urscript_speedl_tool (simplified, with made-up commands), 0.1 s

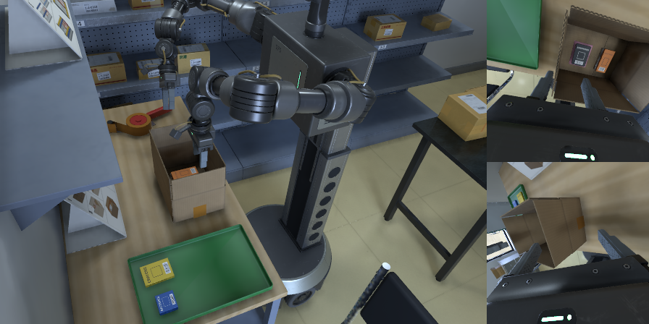R -230 883 1229, 6 81 -59, -33 57 75, 110. L -85 857 923, -2 100 0, -40 0 92, 55. Base. Camera 1123, 4 68 73, 100 -6 0

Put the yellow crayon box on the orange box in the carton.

right: speedl(in_tool([0.000, 0.000, 0.000, 0.00, 0.00, 0.00]), a=5)
right: rq_move(1)
left: speedl(in_tool([0.119, -0.224, 0.044, -0.06, 0.12, 0.00]), a=5)
left: rq_move(43)
set_base([0.000, 0.000, 0.00])
